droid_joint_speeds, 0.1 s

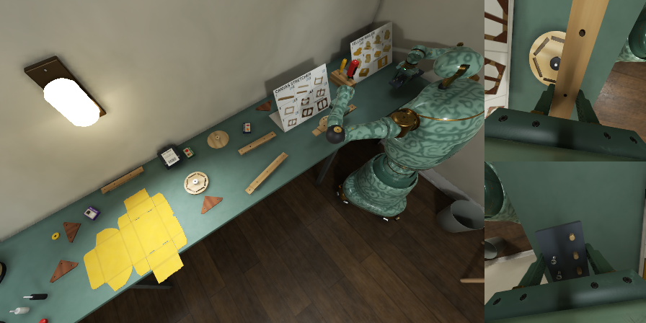R joints 85 65 -66 130 -136 125 -71, 412 -273 897, 0 0 -100, 100 0 0, 72. L joints 101 71 -84 129 -126 113 -64, 409 297 898, 0 0 -100, -100 -8 0, 40. Torso joints 218. Base. Camera -141 1199 1999, 48 -19 -86, -51 -85 -9

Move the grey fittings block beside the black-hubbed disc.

[0.01, -0.02, -0.01, 0.00, -0.01, 0.01, 0.01, 0.44, 0.00, 0.01, 0.00, -0.01, 0.00, -0.01, -0.01, 0.73, 0.000, 0.001, 0.050, 0.00]
